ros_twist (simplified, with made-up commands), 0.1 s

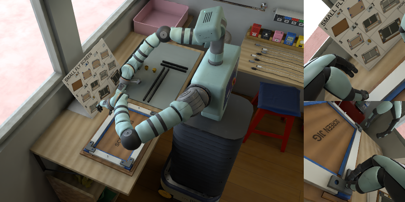R 517 90 60, 0 0 -100, 27 96 0, 0, tips 13 34 105, 18 46 105, 3 42 106. L 521 253 127, 10 0 -99, -99 0 -10, 42, tips 12 -12 105, 18 -66 105, 3 -66 105. Base. Camera -153 1077 1384, 28 -60 -75, -91 -43 0

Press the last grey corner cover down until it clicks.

right_twist: {linear: {x: 0.000, y: -0.003, z: -0.002}, angular: {x: 0.00, y: 0.00, z: 0.00}}
right_gripper: {position: 0.000}
right_thumb: {thumb_x: 0.000, thumb_y: 0.024, thumb_z: -0.019}
right_index: {index_x: -0.009, index_y: -0.004, index_z: -0.013}
right_middle: {middle_x: 0.000, middle_y: -0.015, middle_z: -0.014}
left_twist: {linear: {x: 0.000, y: 0.000, z: 0.000}, angular: {x: 0.00, y: 0.00, z: 0.00}}
left_gripper: {position: 0.042}
left_thumb: {thumb_x: 0.000, thumb_y: 0.000, thumb_z: 0.000}
left_index: {index_x: 0.000, index_y: 0.000, index_z: 0.000}
left_middle: {middle_x: 0.000, middle_y: 0.000, middle_z: 0.000}
cmd_vel: {linear: {x: 0.000, y: 0.000}, angular: {z: 0.00}}
